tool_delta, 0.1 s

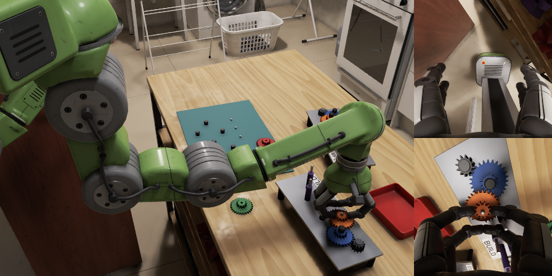R 276 688 605, 0 100 0, -100 0 2, 21, tips 18 -19 129, 18 19 129, -18 6 129, -18 -6 129. L -365 656 902, 0 100 0, 90 0 -44, 126, tips 18 74 147, 18 -74 147, -18 -74 147, -18 74 147. Base. Camera 762, -2 61 79, 100 4 0

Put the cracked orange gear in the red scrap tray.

R500500501500500500485t500508497i500489495m500490494r500510494 L500500500500500500500 B500500500
